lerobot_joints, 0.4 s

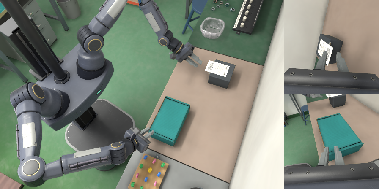R joints 32 78 58 88 -39 35 116, 533 35 108, 6 82 -57, 100 -7 0, 14. L joints 66 41 25 107 -38 -26 88, 513 499 107, 85 13 -52, -47 -29 -84, 26. Torso joints 579. Base. Camera 851 -248 1179, -38 34 -86, 79 61 -10
{"right_j1.pos": 32.2, "right_j2.pos": 78.0, "right_j3.pos": 58.4, "right_j4.pos": 88.1, "right_j5.pos": -39.3, "right_j6.pos": 35.5, "right_j7.pos": 116.3, "right_grip.pos": 13, "left_j1.pos": 66.2, "left_j2.pos": 40.5, "left_j3.pos": 25.1, "left_j4.pos": 107.5, "left_j5.pos": -38.0, "left_j6.pos": -26.3, "left_j7.pos": 87.8, "left_grip.pos": 23, "t1.pos": 579.4, "forward.pos": 0.0, "left.pos": 0.0, "turn_left.pos": 0.0}

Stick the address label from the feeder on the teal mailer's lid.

{"right_j1.pos": 32.2, "right_j2.pos": 78.0, "right_j3.pos": 58.4, "right_j4.pos": 88.1, "right_j5.pos": -39.3, "right_j6.pos": 35.5, "right_j7.pos": 116.3, "right_grip.pos": 13, "left_j1.pos": 62.2, "left_j2.pos": 39.2, "left_j3.pos": 20.7, "left_j4.pos": 102.3, "left_j5.pos": -38.2, "left_j6.pos": -20.2, "left_j7.pos": 82.0, "left_grip.pos": 23, "t1.pos": 579.4, "forward.pos": 0.1, "left.pos": 0.2, "turn_left.pos": 0.0}
